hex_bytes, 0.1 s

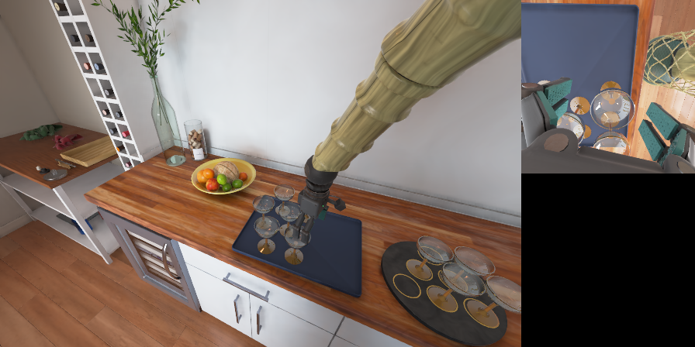R 162 524 457, 0 100 0, -62 0 -78, 112. Base. Camera 695, 0 56 83, 100 0 0

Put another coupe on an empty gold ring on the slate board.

794837825800800800000800800800
